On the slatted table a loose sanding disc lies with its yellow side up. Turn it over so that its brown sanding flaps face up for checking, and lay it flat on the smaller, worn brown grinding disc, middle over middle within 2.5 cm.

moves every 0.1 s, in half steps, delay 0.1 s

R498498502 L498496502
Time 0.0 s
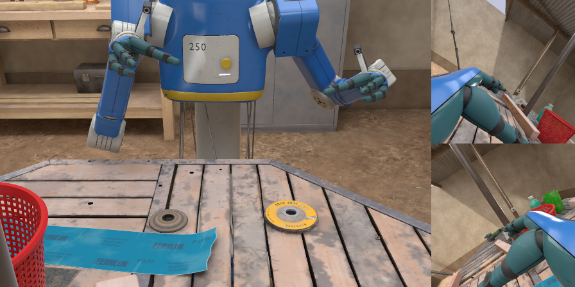C524 R471551458576518437439486422096t515488623i521606624m504606625e423621534 L571576484412510453456525586096t515512623i521394624m504394625e592615601

Lt500502499i500498499
Lt500508497i500491496m500495498
L498498502t499515492i500485491m500486492
Lt500519487i500478485m500484489
Lt501516487m500485488
Lt502510491i500490491
Lt499504495i500496495m500492493
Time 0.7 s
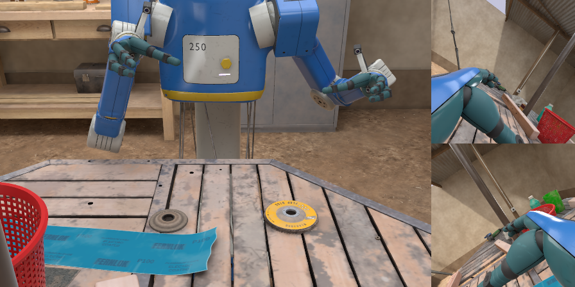C524 R471551458576518437439486422096t515488623i521606624m504606625e423621534 L571576484412510453456525586096t516533609i521373610m504376613e592615601

Lm500495496
Lt499501499i500499499
Rt500499499i500502499
Rt500492497i500509496m500505498
Rt499485492i500518490m500514492
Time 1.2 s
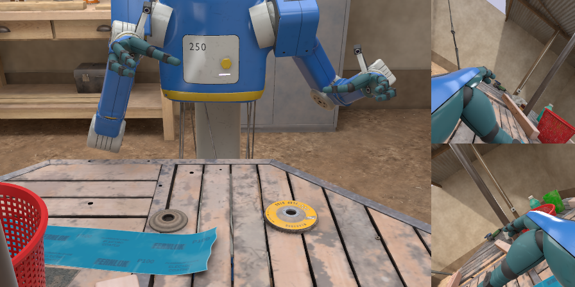C524 R471551458576518437439486422096t515488623i521606624m504606625e423621534 L571576484412510453456525586096t515536606i521370607m504370608e592615601

Rt500480488i500521486m500516489
Rt500483487i500516488m500515488
Rt499491491i500510490m500509492
Rt500496495i500505494m500508493
Rt500498497m500505496
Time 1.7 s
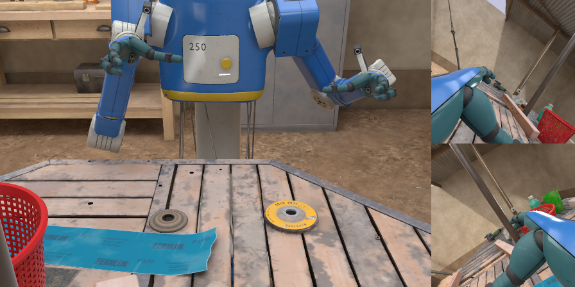C524 R471551458576518437439486422096t514465608i521628609m504626611e423621534 L571576484412510453456525586096t515536606i521370607m504370608e592615601

Lt500499501i500501501m500501501
L498500498500500498500t500491507i500510508m500510508
L492506491501502494500t500494506i500501501m500501501
L486516480503502485500t500492506i500505503m500503501
L478528468504504477500t500499502i500504504m500504504
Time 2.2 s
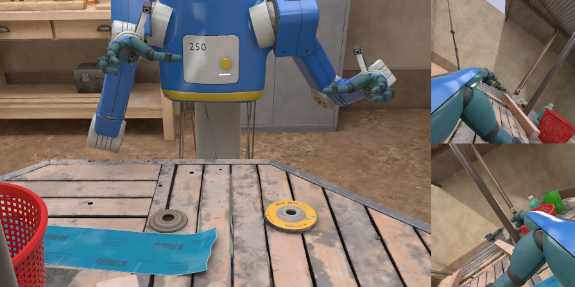C524 R471551458576518437439486422096t515463606i521630607m504630608e423621534 L571576483412511453457525587096t515531611i521376612m504375613e592615600

L470536457507504470500t500499501i500504504m500504504
L462540450508506464500t500499500i500503503m500504504
L460540450509506462500t500498501i500502501
L459540453511508461500t500496502i500506503m500503501
L457538453511506461500t500489505i500511504m500505501
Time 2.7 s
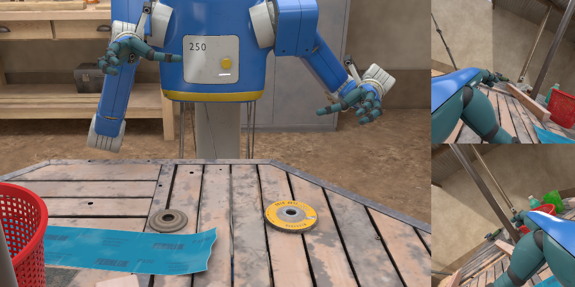C524 R471551458576518437439486422096t515463606i521630607m504630608e423621534 L564586473416534458468530590096t515527614i521380615m504379616e602612590

L457536455511506461500t500501499i500501500m500501500
L457536457511506461500t500498501i500501500m500502501
L458536461513506461500t500505498i500493498m500497500
L458534463513506461500m500498500
L459534465513504461500i500496498
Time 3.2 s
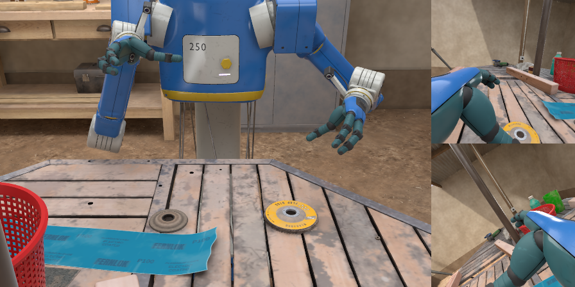C524 R471551458576518437439486422096t515463606i521630607m504630608e423621534 L554597462429563467482529594096t515523617i521384617m504382617e610609572

L461534467513504461500
L462536469513504463500
L464534472513504463500
L467534474513504463500
L469534475513504461500
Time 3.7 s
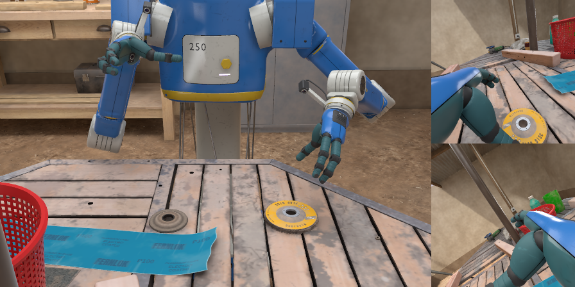C524 R471551458576518437439486422096t515463606i521630607m504630608e423621534 L545608454454586479495521598096t515526615i521380615m504380617e611606548

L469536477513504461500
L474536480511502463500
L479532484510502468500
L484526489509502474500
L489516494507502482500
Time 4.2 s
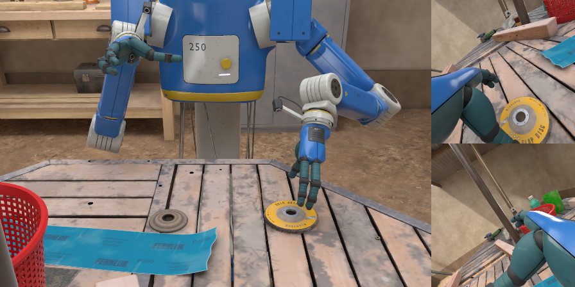C524 R471551458576518437439486422096t515463606i521630607m504630608e423621534 L541617449479597488502512599096t515526615i521380615m504380617e607603535

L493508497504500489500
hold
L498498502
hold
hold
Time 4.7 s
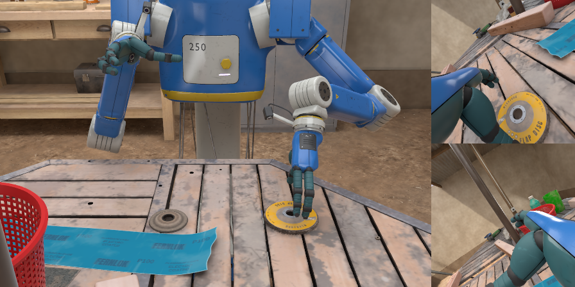C524 R470551458576518437439486422096t515463606i521630607m504630608e423621534 L540620448488599492503509600096t515526615i521380615m504380617e605602530

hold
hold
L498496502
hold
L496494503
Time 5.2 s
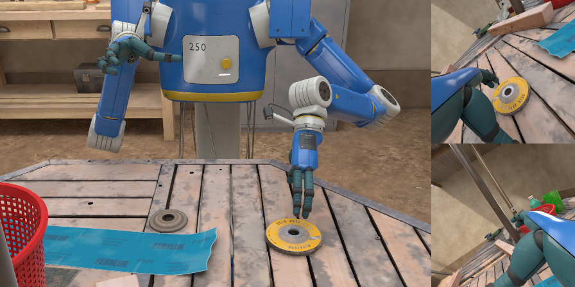C524 R470551458576518437439486422096t515463606i521630607m504630608e423621534 L540620448488599492503509600096t515526615i521380615m504380617e605602530

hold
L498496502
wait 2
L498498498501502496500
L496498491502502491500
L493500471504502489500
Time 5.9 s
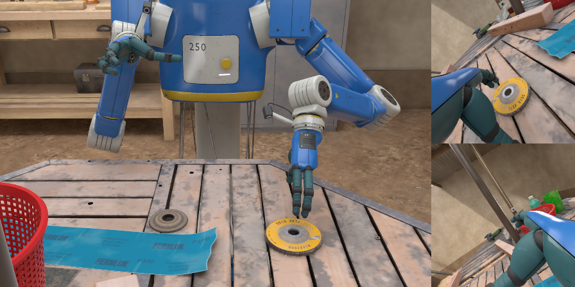C524 R471551458576518437439486422096t515463606i521630607m504630608e423621534 L540620448489599492504508600096t515526615i521380615m504380617e605602528

L488504449504500487500
L487508429503500485500
L486508425503500485500
L489506443504502487500
L492502467502502491500
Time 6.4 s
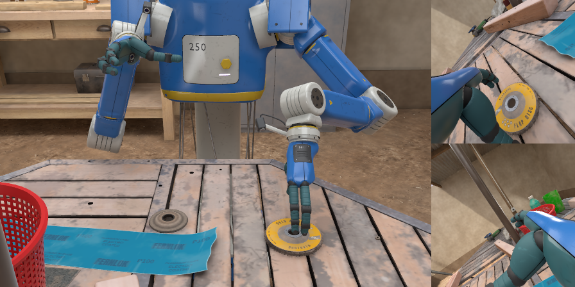C524 R470551458576518437439486422096t515463606i521630607m504630608e423621534 L538622436499600496505504600096t515526615i521380615m504380617e598599517

L498500488
L500496498
hold
hold
L500500500
L500510500500498498500
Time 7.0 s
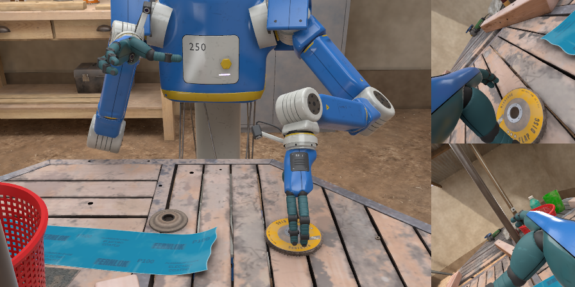C524 R470551458576518437439486422096t515463606i521630607m504630608e423621534 L537622431503600497506503600096t515526615i521380615m504380617e595598513

L500522500
L498538500
L498546502500498500500
L500538502
L500520502
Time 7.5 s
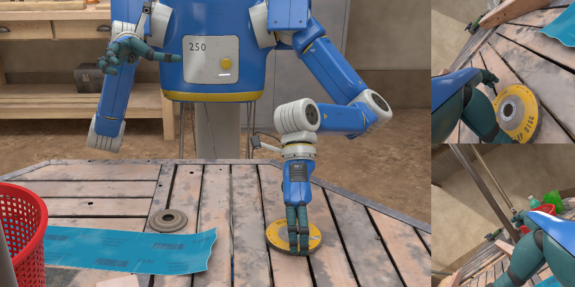C524 R470551458576518437439486422096t515463606i521630607m504630608e423621534 L537629431504600497505503600096t515526615i521380615m504380617e594600515

L500506500
hold
hold
hold
Rt500505505i500495504m500495504 Lt500492505i500512508m500512508
Lt500488508
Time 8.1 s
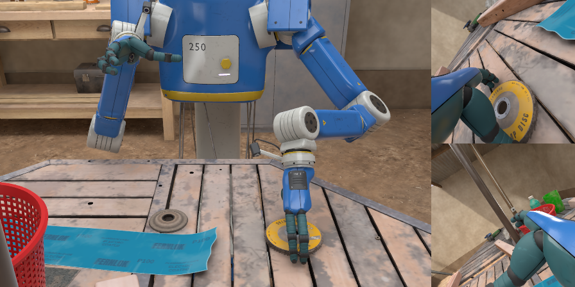C524 R470551458576518437439486422096t515463606i521630607m504630608e423621534 L537632431504600498504502600096t515526615i521380615m504380617e594601516

Ri500495504m500495504 Li500513508m500513507
Rt501503503i500496504m500496504 Lm500510504
Ri500496504m500496504 Lt501489504i500507502m500509502
Rt500503503 Lt501493503i500501501m500508502
Rt500503502 Lt501494503m500508502
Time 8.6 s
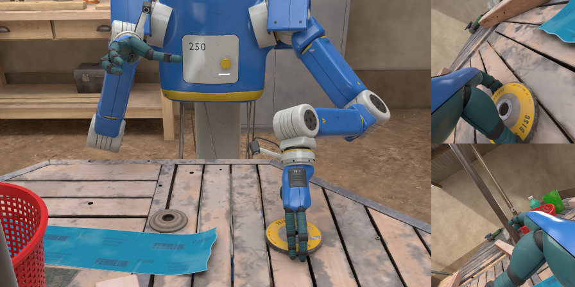C524 R470551458576518437439486422096t515470612i521622614m504622615e423621535 L537631431503600496504504600096t514520620i521394624m504389624e594601516

Rt500501500i500497501m500499500
Rt500501500i500500499
Ri500499501
Rt500503502i500498501m500498501 Lt501490504i500503501m500503501
Rt500506503i500495503m500497501 Lt501485505i500506502m500504501
Rt500499500i500502499m500501500 L503510504i500505502
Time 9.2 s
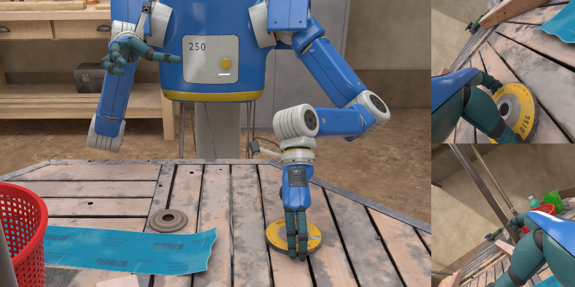C524 R470551458576518437439486422096t515474615i521618616m504620616e423621535 L537631431503600496504504600096t515520620i521393624m504389624e594601516

Ri500503498 L503508504t501486505
Rt500497498 L503506504m501505501
L502504502
L502502502
L502498502t500489504i499507503
R500498502498498500500 L500492502
